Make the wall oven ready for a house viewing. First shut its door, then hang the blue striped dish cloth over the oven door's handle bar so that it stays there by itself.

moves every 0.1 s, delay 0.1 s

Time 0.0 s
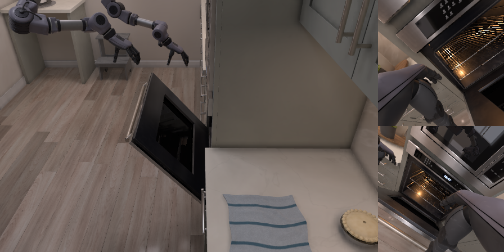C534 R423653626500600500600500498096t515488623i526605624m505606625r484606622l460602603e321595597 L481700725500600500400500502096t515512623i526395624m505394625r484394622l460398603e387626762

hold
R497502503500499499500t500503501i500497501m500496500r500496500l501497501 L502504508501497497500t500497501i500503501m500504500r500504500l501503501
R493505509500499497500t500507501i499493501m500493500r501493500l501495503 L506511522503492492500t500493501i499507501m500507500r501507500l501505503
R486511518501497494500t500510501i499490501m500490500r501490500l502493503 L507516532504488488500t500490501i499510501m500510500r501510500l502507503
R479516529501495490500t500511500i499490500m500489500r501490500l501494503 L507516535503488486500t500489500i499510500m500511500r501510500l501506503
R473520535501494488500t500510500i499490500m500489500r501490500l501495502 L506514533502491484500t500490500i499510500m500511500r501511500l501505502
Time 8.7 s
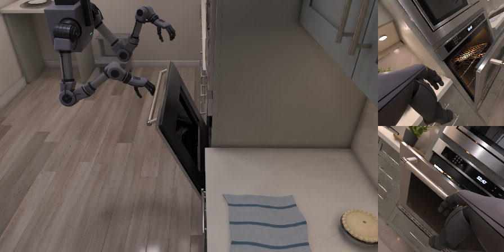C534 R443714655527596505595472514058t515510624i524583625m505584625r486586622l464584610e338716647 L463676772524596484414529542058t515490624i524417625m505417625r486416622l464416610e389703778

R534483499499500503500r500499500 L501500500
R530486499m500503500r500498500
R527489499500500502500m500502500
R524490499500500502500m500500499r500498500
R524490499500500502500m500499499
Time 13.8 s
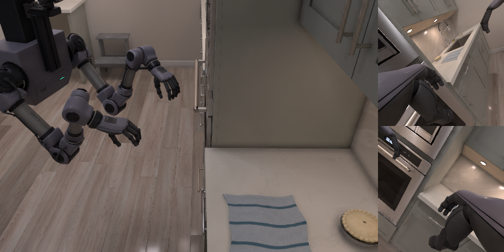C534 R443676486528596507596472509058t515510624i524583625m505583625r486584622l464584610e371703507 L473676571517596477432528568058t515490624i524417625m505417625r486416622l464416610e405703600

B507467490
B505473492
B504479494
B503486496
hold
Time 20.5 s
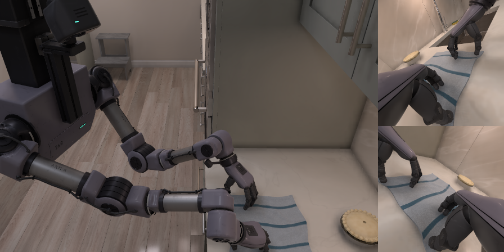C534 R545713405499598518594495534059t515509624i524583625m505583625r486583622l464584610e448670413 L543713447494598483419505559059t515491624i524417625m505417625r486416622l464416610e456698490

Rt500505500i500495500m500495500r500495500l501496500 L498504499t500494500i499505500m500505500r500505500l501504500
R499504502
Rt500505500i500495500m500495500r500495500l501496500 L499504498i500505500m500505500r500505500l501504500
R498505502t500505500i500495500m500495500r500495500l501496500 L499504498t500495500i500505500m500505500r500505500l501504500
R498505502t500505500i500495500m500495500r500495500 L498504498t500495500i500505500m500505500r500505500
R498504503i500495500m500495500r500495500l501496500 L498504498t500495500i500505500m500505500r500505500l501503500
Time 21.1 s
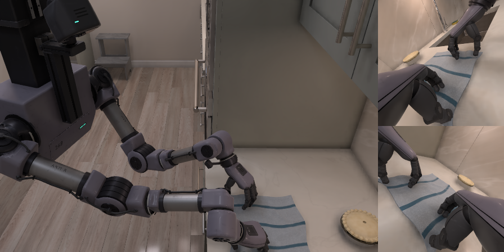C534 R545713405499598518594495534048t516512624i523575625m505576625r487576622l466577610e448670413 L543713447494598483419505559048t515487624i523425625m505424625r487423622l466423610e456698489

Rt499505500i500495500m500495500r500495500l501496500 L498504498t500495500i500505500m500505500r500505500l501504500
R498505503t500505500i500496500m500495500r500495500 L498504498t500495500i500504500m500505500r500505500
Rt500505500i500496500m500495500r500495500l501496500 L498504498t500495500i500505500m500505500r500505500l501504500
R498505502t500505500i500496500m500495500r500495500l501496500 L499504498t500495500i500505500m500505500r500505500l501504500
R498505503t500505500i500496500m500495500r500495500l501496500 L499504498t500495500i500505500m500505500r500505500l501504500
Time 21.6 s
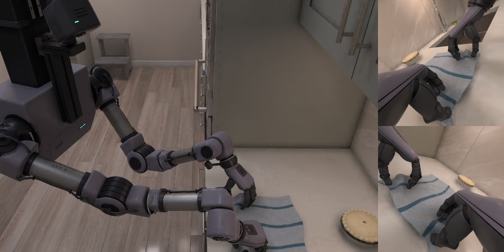C534 R545713406499598517594495534037t515516624i522569625m505569625r487569622l467572610e448671414 L543713445494598483419505559036t515483624i522432625m505431625r487431622l467428610e455698488

Rt500505500i500495500m500495500r500495500l501495500 L498504498t500495500i500505500m500505500r500505500l501504500
R498504503t500505500i500495500m500495500r500495500l501495500 Lt500495500i500505500m500505500r500505500l501505500
Rt500505500i500495500m500495500r500494500l501495500 L498504499t500495500i500505500m500505500r500505500l501505500
R499505502t500505500i500495500m500495500r500494500l501494500 L499504498t500495500i500505500m500505500r500505500l501506500
R499505502t500505500i500495500m500496500r501494500l501494500 L499505498t500495500i500505500m500505500r500505500l501506500
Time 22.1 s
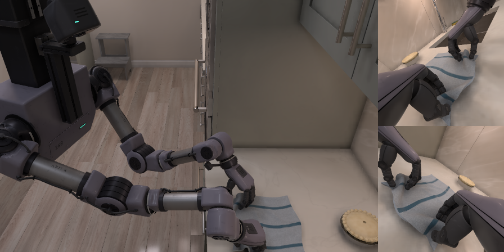C534 R545713406499598518594495534024t515522624i522561625m505561625r488561622l468564610e447671414 L543713444494598483419506559023t515477624i522440625m505439625r488438622l468435610e455697488

R498505502t500505500i500495500m500496500r501494500l501494500 L498504498t500495500i500505500m500505500r500505500l501506500
R497504502t499506500i500495500m500496500r501494500l501494500 L497504498t500494500i500505500m500505500r500505500l501506500
R497505502t499506500i500495500m500496500r501494500l501494500 L497505498t500494500i499505500m500505500r500505500l501506500
R498505502t500506500i499495500m500496500r501494500l501493500 Lt500494500i499506500m500505500r500505500l501507500
Rt500506500i499494500m500496501r501494500l501493499 L498505499t500494500i499506499m500505500r500505500l501507499
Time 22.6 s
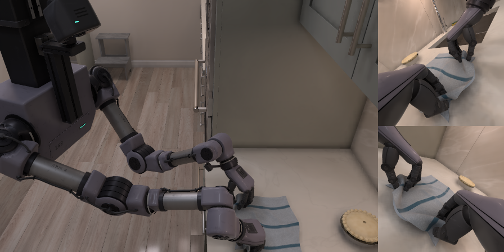C534 R545713407500598518594494534010t515529624i521554626m505554625r489552622l470555610e447671415 L543713443495598483419506559008t515470624i521447626m505447625r489446622l470445610e455697487

Rt500506500i499494499m500496501 Lt500494500i500505499m500505500r500505500l501506499
Rt500506500m500496500 Lt500493500m500505500r500505500
Rt500507500m500495500l500499500 Lt501490497i500506498m500502499
Rt501511497i499493498m500498499 Lt502476491i499514494m500506496
Rt502525491i499486494m500494497 Lt504464483i498521490m500510494
R496502501500500500500t504537483i498479490m500490495 L497501501500500500500t505462482i498522489m500511495
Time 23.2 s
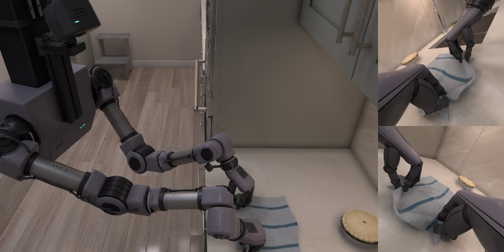C534 R545713407500598518594494534001t515533625i521550626m505550626r489547622l472549609e447671415 L544713443495598483419506559001t515466625i521450625m505451625r489453622l472452609e455697487

R496496501500500498500t505538481i498478489m500489494 L497496501500500498500
R497486500501500495500 L497486501500500495500
R498474499501500492500 L498474500500500492500
R498465498501501490500 L500465499497500491500
R497461497502503488500 L501461499494500490500m500511494
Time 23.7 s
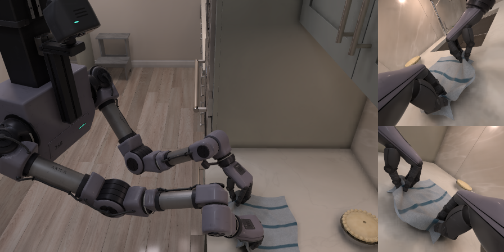C534 R544707407506598518593488534000t515536625i521550626m505549625r489547622l472549609e445676416 L543708443501599483420511559000t514465625i521450626m505451626r489453622l472452609e454697485

R494459496505504486500 L502459499491501490500
R493458494506505485500 L502458498487502490500
R492457492507507484500 L503456497484502490500
R492456492508507484500t505536482 L503456497484502490500
R492458492508507484500m500489494 L503458497484502491500
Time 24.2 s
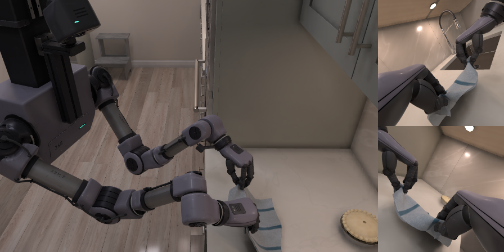C534 R542685405533592524589462524000t515536624i521551626m505550626r489547622l472549609e440685417 L544685441518592464425536555000t515464624i521450626m505451626r489453622l472452609e454696485

R492457492507507483500 L504457496483503491500
R492458493507507484500 L504458497484503490500
R492458493507507484500 L504457497484502490500
R493458492507507483500 L504459496483502490500
R493459492508507483500 L504459496483502490500
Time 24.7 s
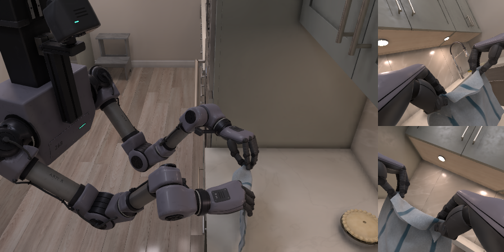C534 R539662401561574528576435507000t515537624i521551626m505550626r489547622l472549609e436690417 L547662439531573440436563544000t515464624i521449626m505451626r489453622l472452609e458696488

R493459493508507484500 L504459496483502491500
R493457493507507483500 L504458496483502490500
R493459494507506484500 L504460496484502490500
R493461494507506485500 L504461497485502491500
R495469495506506487500 L503469497488502493500
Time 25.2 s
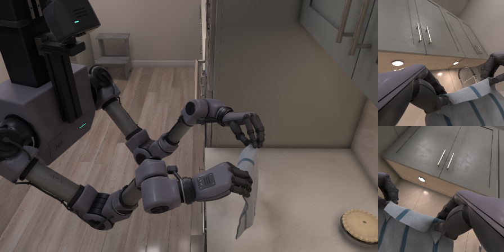C534 R536639397583549528553416489000t514537624i521551626m505550626r489547622l472549609e434692418 L549639436539546420450583524000t515463624i521449626m505450626r489453622l472452609e462694491

R497479497504504491500 L503479498491501495500
R498489498502502495500 L502489499495500497500
hold
hold
L500501501
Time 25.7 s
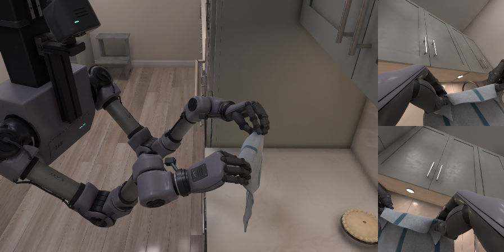C534 R535628396590535525540411481000t514537624i521552626m505551626r489547622l472549609e435691420 L550628434540532414457589514000t515463624i521449626m505450626r489453622l472452609e465692491

hold
L500501501500500500500
B498502500
B493505500
B487510500
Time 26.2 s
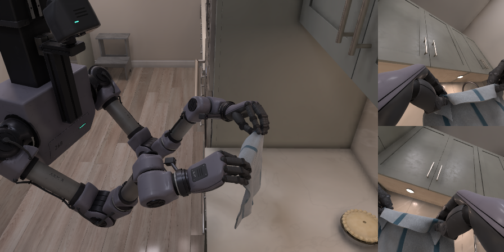C534 R535628396590535525540410481000t514537624i521552626m505551626r489547622l472549609e435691420 L550628435540532414458590513000t515463624i521449626m505450626r489453622l472452609e464692491

B480516500
B474522500
B468527500
B462530500
B457534500
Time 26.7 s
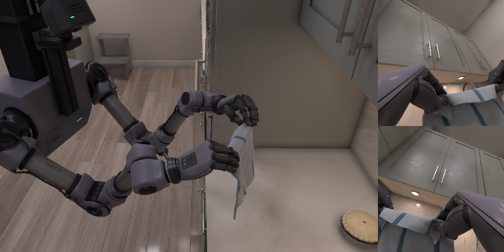C534 R528628408590535525540411481000t514537624i521552626m505551626r489547622l472549609e428691432 L543628447540532414458590513000t515463624i521449626m505450626r489453622l472452609e458692504

B453537500
B450541500
B446544500
B445545501
B443546501
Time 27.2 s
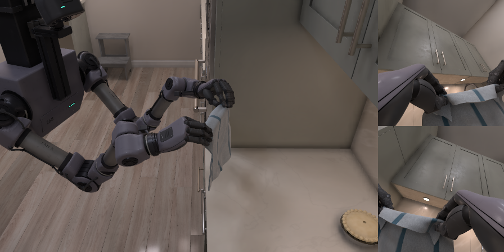C534 R510629440590535525540411481000t514537624i521552626m505551626r489547622l472549609e409691467 L526628478540532414458590513000t515463624i521449626m505450626r489453622l472452609e438692538

B443546500
B443546500
B444545500
B447543500
B449541500
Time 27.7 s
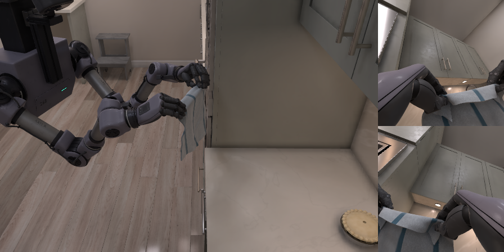C534 R491629473590535525540411480000t514537624i521552626m505551626r489547622l472549609e390691500 L507629512540532414457589513000t515463624i521449626m505450626r489453622l472452609e420692571

B452539500
B457535500
B461532500
B466527500
B472522500
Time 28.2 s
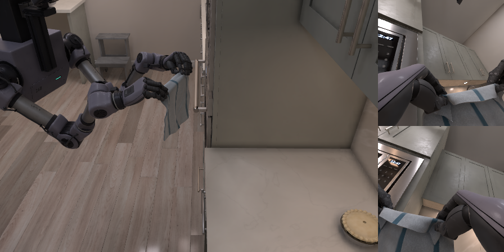C534 R478629497590535525540411481000t514537624i521552626m505551626r489547622l472549609e378691521 L493629536540532414457590513000t515463624i521449626m505450626r489453622l472452609e408692592

B478518500
B485512500
B492507500
B497505503
B501512512
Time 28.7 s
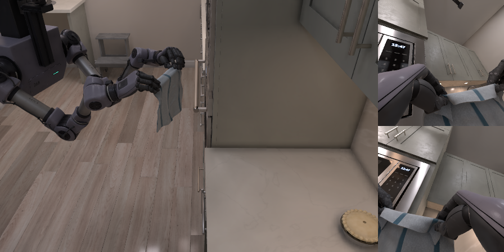C534 R472629509590535525540411480000t514537624i521552626m505551626r489547622l472549609e372691533 L487629548540532414457589513000t515463624i521449626m505450626r489453622l472452609e401692604

B502526526
B503541540
B503552551
B503560558
B503562560
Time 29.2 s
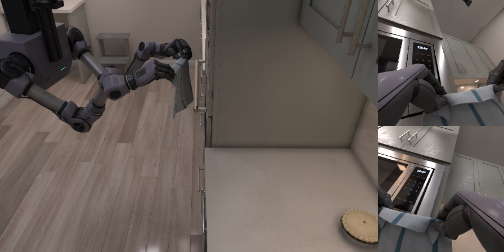C534 R486629540587535535542411485000t514537624i521552626m505551626r489547622l472549609e384691553 L497629580549532419456590509000t515463624i521449626m505450626r489453622l472452609e406692627

B502560558
B502556555
B502548547
B502535534
B502520520
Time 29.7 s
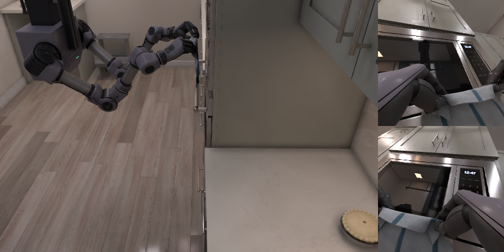C534 R505629604578535552544411494000t514537624i521552626m505550626r489547622l472549609e402691595 L507629646564532431455590500000t514463624i521449626m505450627r489453622l472452609e408692672

hold
hold
hold
hold
hold
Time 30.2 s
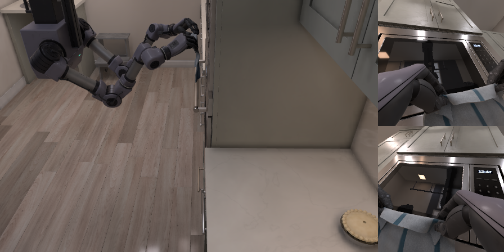C534 R506629613576535554545411496000t514537624i521552626m505550626r489547622l472549609e404691603 L507629655567532433455589498000t514463624i521449626m505450627r489453622l472452609e408692679

hold
hold
R500500500 L500500500
hold
hold
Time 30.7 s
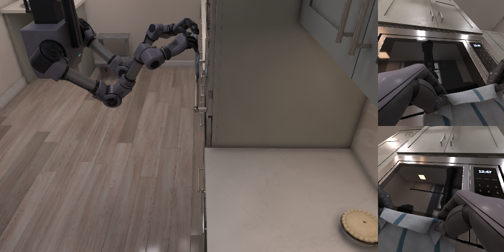C534 R506629614576535554545411495000t514537624i521552626m505550626r489547622l472549609e404691603 L507629655567532433455589498000t514463624i521449626m505450627r489453622l472452609e408692679

hold
hold
hold
hold
hold
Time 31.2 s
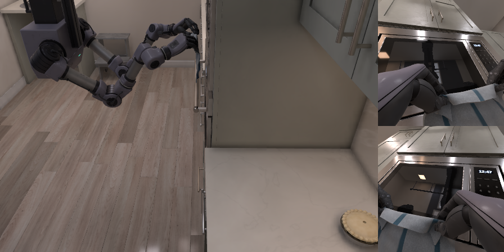C534 R506629614576535554545411495000t514537624i521552626m505550626r489547622l472549609e404691603 L507629656567532433455589498000t514463624i521449626m505450627r489453622l472452609e408692679

hold
hold
hold
hold
hold
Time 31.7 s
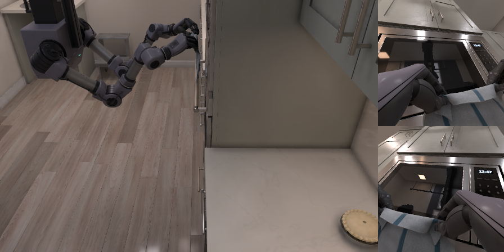C534 R506629614576535554545411495000t514537624i521552626m505550626r489547622l472549609e404691603 L507629656567532433455589498000t514463624i521449626m505450627r489453622l472452609e408692679

hold
hold
hold
hold
hold
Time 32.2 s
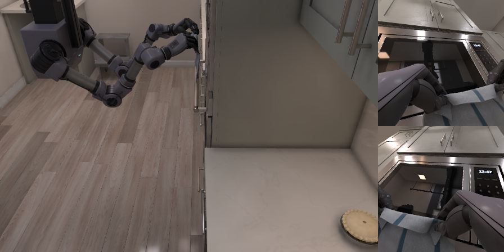C534 R506629614576535554545411495000t514537624i521552626m505550626r489547622l472549609e404691603 L507629656567532433455589498000t514463624i521449626m505450627r489453622l472452609e408692679

hold
hold
hold
hold
hold
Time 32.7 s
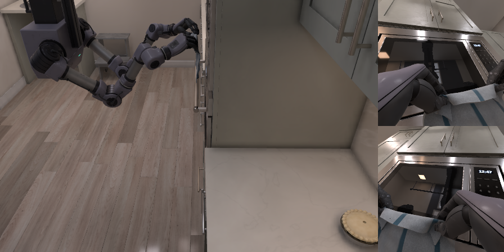C534 R506629614576535554545411495000t514537624i521552626m505550626r489547622l472549609e404691603 L507629656567532433455589498000t514463624i521449626m505450627r489453622l472452609e408692679

R502501500500501498500 L502501500500499498500
R505502500499502496500 L505502500500498496500
R510504501499504493500 L509504500501496493500
R514506502499505490500 L512506500501494490500
R515510503499506489500 L513509500501494489500
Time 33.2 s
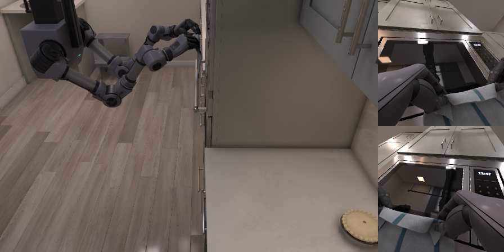C534 R510630615582528550536407495000t514537624i521552626m505550626r489547622l472549609e403692604 L511630656573526437464593497000t514463624i521448626m505450627r489453622l472452609e407693679

R512513502499505491500 L511513500501494491500
R508518501499503495500 L507518501500496495500
R504523500 L503523500
R501526500 L501526500
R500526500500500501500 L500526500500500501500
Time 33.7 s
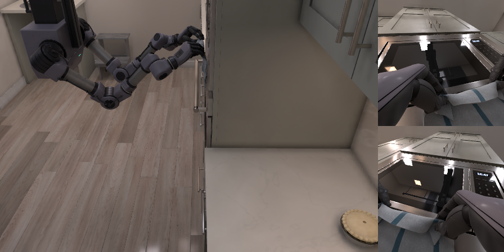C534 R514638615586522545527404495000t514537624i521552626m505550626r489547622l472549609e400695604 L515638656579520441472596496000t514462624i521448626m505450627r489453622l472452609e404696679

R499527500501499504500 L499528500500501504500
R498528499501498508500 L498528501500503508500
R496530499501496512500 L497530501499505512500
R494530499501494514500 L496530501499506515500
R493531499501493516500 L494531501500506516500
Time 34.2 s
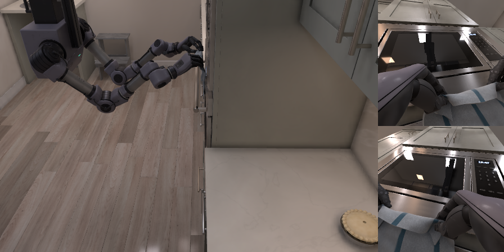C534 R513653615581532549540408495000t514537624i521552626m505550626r489547622l472549609e396699603 L514654656572529437460592497000t514462624i521448626m505450627r489453622l472452609e399700681

R491531499501493516500 L491531501500507516500
R486530500500493515500 L487530502501507515500
R482529500500493513500 L484529502501506513500
R481527500499494511500 L482527501502506511500
R481527500498495510500 L481527500502505510500
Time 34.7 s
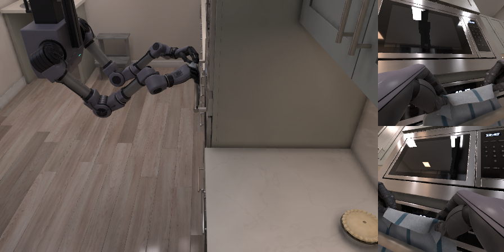C534 R504671615562552559564423501000t514537624i521551626m505550626r489547622l472549609e390705598 L506672656553548430436577504000t514463624i521449626m505450627r489453622l472452609e394705686

R483526500498495508500 L482526501502505508500
R484525500498496507500 L484525501502504506500
R486523500498496506500 L486523500503504505500
R488521500498497505500 L488521501502503505500
R491516500499498504500 L491517501502502504500
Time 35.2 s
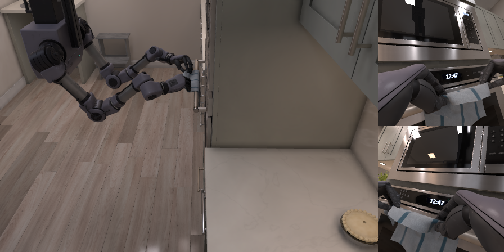C534 R496685615551561561572431508000t514537624i521551626m505550626r489547622l472549609e383709596 L497685656542556429428569512000t514463624i521449626m505450626r489453622l472452609e387710688

R494510500499498502500 L494511501501502502500
R497505500 L497505500
hold
R500500500500500501500
hold
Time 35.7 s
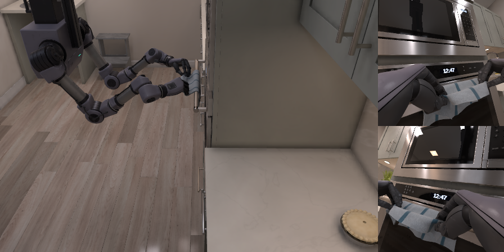C534 R494688615549562561574433510000t514537624i521551626m505550626r489547622l472549609e382710595 L495688656540557428427567514000t514463624i521449626m505450626r489453622l472452609e386710689

L500500500500500501500
hold
hold
hold
hold
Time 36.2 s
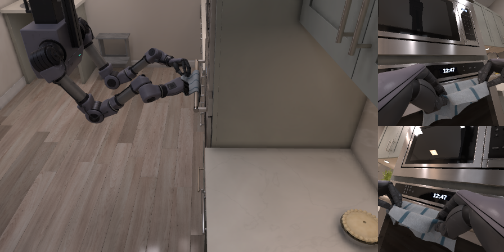C534 R494688615548563561574433510000t514537624i521551626m505550626r489547622l472549609e382710596 L495688656539558428427567514000t514463624i521449626m505450626r489453622l472452609e386710689

hold
hold
hold
hold
hold
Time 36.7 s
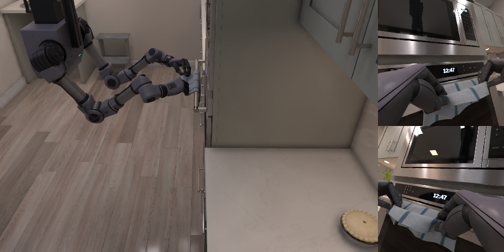C534 R494688615548563561574433510000t514537624i521551626m505550626r489547622l472549609e382710596 L495688656539558428427567514000t514463624i521449626m505450626r489453622l472452609e386710689

hold
hold
hold
Rt504530486i498481491m500492495r500503500l500502501 Lt505470486i498519491m500509494r500497500l499497501
Rt502510496i500499498m500506499r499514502l498510502 Lt502490496i500501499m500494499r499489501l498490502
Rt501487501i502517501m500519500r498523502l495524501 Lt501513501i502480501m500481500r498474501l495476501
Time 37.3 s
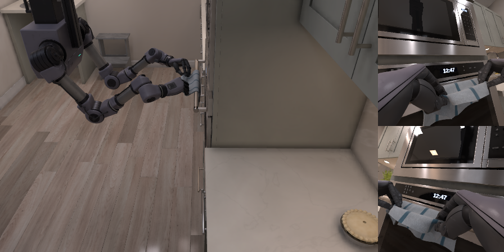C534 R494688615548563561574433510000t514537624i521551626m505550626r489547622l471549609e382710596 L495688656539558428427567514000t514463624i521449626m505450626r489453622l472451609e386710689

Rt501478501i502524500m500524501r498527499l494528500 Lt501522501i502475499m500478500r498473500l495474500
Rt501475500i502521499m500518499r498519499l496518499 Lt501525501i502476498m500483499l496482499
Rt500487499i501513498m500511499r499509498l498507498 Lt500513500i501489499m500488499l498492499
Rt500497499i500505499l500501499 Lt500503500l499495499
Ri500501500 Lm500497500l499495499
